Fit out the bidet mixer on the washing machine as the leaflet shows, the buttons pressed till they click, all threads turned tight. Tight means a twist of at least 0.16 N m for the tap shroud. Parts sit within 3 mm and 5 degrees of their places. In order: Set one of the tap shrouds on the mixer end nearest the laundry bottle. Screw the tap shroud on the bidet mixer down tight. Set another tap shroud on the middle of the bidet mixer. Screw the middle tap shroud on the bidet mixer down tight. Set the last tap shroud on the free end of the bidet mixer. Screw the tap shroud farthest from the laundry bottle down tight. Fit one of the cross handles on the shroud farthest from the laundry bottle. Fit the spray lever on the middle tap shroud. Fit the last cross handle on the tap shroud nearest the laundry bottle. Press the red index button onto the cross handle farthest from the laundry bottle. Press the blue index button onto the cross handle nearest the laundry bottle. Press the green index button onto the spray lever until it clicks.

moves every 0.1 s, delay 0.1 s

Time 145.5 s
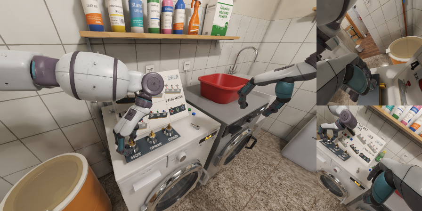C532 R593554333500600500439500580047t521524653i530591655m506592655e676542231 L474590320500600499556501583011t534455651i530426653m506421654e394512301 E492531

Lt488517502i500486502m500490501
L501500500t494508500i500494500m500496500
Lt498501500i500499500m500499500
hold
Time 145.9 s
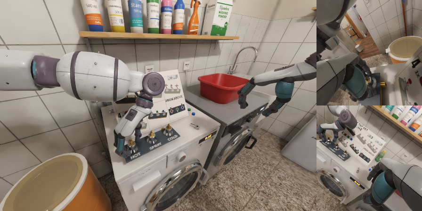C532 R593554333500600500439499580047t521524653i530591655m506592655e675542231 L474590320500600500557500582046t521476653i530409655m506409654e395512302 E492531

L500495500
L500486500
L500475500e499486495
L500466500e499481493
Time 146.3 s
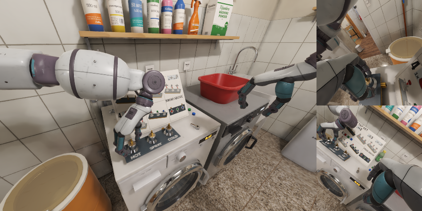C532 R593554333500600500439500580047t521524653i530591655m506592655e675542231 L474588320500600500557500582044t521475654i530410655m506410655e395511301 E492531

L500465500e499482493
L500474500e500487495
L500485500
L500494500
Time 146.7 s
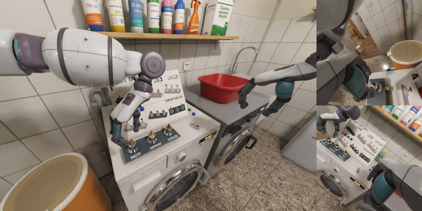C532 R593554333500600500439499580047t521524653i530591655m506592655e675542231 L474574320500600500557500582044t521475654i530410655m506410655e394504299 E492531

hold
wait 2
Lt500501500i500498501m500501499
Lt500510501i498487502m500515491
Lt500524501i495478501m501527473
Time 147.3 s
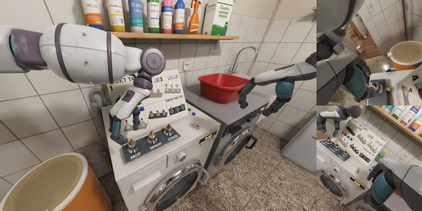C532 R593554333500600500439500580047t521524653i530591655m506592655e675542231 L474573320500600500557500582045t521475654i530409655m506410654e394503298 E492531

Lt500532499i493469498m502531452
Lt501524498m502517455
Lt501517497i497485496m501505474
Lm501503491
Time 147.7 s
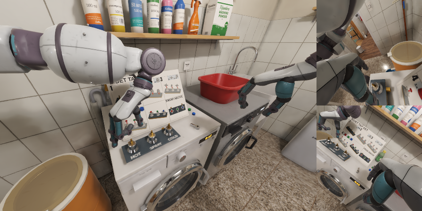C532 R593554333500600500439500580047t521524653i530591655m506592655e675542231 L474573320500600500557500582075t521505654i523376655m508444606e394503298 E492531

Lm500502494
Lm500501495
hold
hold
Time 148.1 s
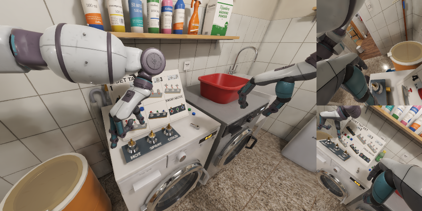C532 R593554333500600500439500580047t521524653i530591655m506592655e675542231 L474573320500600500557500582083t522514652i522375654m508446594e394503298 E492531

hold
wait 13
L490500502500495500500t500494501i500501500
L478500504500488500500t500491501i500505500
L462500507500481500500t499489501i499507500e468503480
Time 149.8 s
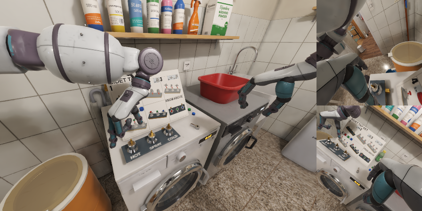C532 R593554333499600500439499580047t521524653i530591655m506592655e675542231 L471573321500600500552500585078t522510653i522378655m508446593e393503298 E492531

L450500509500475500500t499489501i499506499e459504472
L441500511500470500500t500489500i500505498e453506465
L437501513500467500500t500489500i500506499e453509462
L439500520500463498500t500490499i500508500e457511462
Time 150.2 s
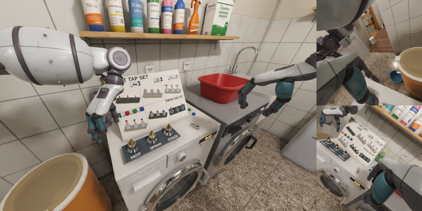C532 R593554333499600500439499580047t521524653i530591655m506592655e675542231 L450573325500600500515500599059t521496653i521388655m508446593e377506287 E492531

L443500528501459497500t500491495i500510496e463513465
L451500539502455495500t502489488i501511490e472514473
L459501548503453494500t502490483i502510485e478514478
L465502553505452494500t502493486i503508485e482511480
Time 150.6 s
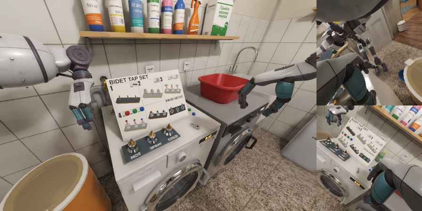C532 R593554333499600500439499580047t521524653i530591655m506592655e675542231 L427573339506600503454500589037t523481645i522402647m508446593e361511272 E492531

L470504555507453494500t501494492i502503492e485509483
L482509556509456495500t500495497i501503496e490509490
L494516557509461497500t500499499i499500500e496508497
L507523558508466498500t500497499i500505499m500500498e503508507
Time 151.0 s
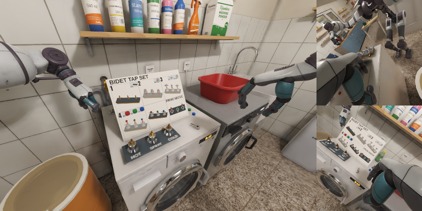C532 R593554333500600500439499580047t521524653i530591655m506592655e676542231 L417576364507599515408500540026t524474634i525408635m508446593e355515267 E492531

L515526558507469499500t500501500i500502500m501500500e509505514
L518527556505470500500t500499500e514504520
L517525552504472501500i500501500m500500501e517502522
L515521542504478501500e517498520
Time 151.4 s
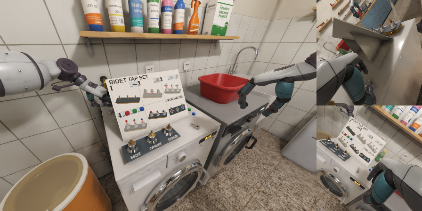C532 R593554333500600500439500580047t521524653i530591655m506592655e675542231 L421586388499598521400500494024t524473633i525411635m509446593e360518273 E492531

L512518530503485500500e514499516
L508516517503492500500
L504516507502497500500
L503509501
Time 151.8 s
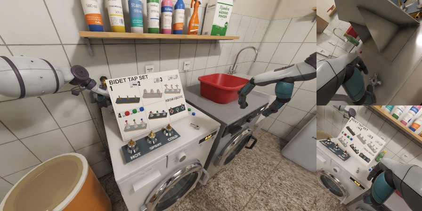C532 R593554333500600500439500580047t521524653i530591655m506592655e675542231 L424594399494597522403500474023t524473633i525412635m508446593e366518281 E492531

L503503500501500500500i500499500
hold
hold
hold
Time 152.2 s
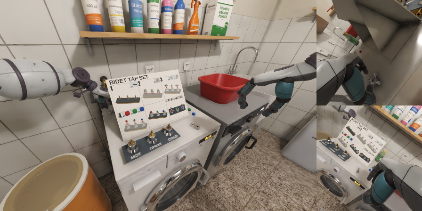C532 R593554333500600500439500580047t521524653i530591655m506592655e675542231 L425596400494597523404500474024t524473633i525411635m508446593e366520281 E492531

hold
L500507501
L501513502500501501500
L502516502
L501514502e502503502
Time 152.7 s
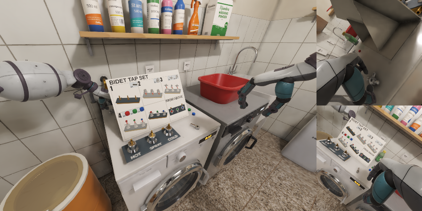C532 R593554333500600500439499580047t521524653i530591655m506592655e675542231 L425599400494597523403500474024t524473633i525411635m508446593e366521282 E492531

L500513500
L500509500
L501506500
L500503500
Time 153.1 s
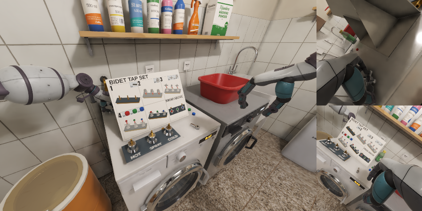C532 R593554333500600500439500580047t521524653i530591655m506592655e675542231 L425604400493597523403499474024t524473633i525411635m508446593e367523283 E492531

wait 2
Lt500498500i500501501
Lt500495500i500504501
hold
Li500505500
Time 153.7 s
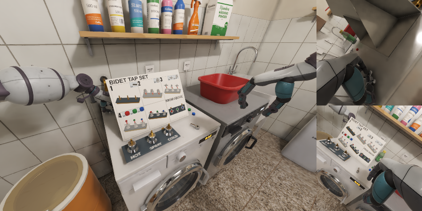C532 R593554333500600500439499580047t521524653i530591655m506592655e675542231 L425604400494597523403500474021t524471633i525412635m508446593e367523283 E492531

Lt500498500i500505500
Li501505500
Lt500498500i500504501
Lt500497500i500504501
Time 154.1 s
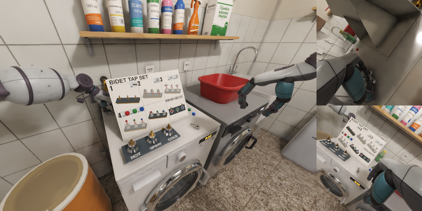C532 R593554333500600500439499580047t521524653i530591655m506592655e675542231 L425604400494597523403500474015t524467633i526418635m508446593e367523283 E492531

Lt500497500i500504501
Lt500497500i501505501
Lt500499500i501505501
Lt500500499i500501499
